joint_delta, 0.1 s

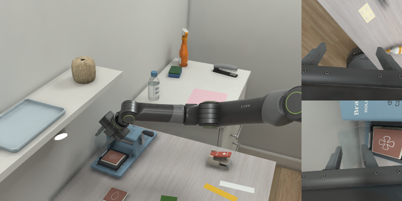R joints 26 55 55 30 -59 121, 579 -730 120, 42 -46 -78, -53 58 -62, 42. L joints 49 11 68 14 -116 8, 640 234 136, 0 0 -100, 0 -100 0, 110. Torso joints 696. Camera 811 398 955, -31 -81 -50, -93 36 0

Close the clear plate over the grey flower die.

R429515616487483577488 L500500499500500500500
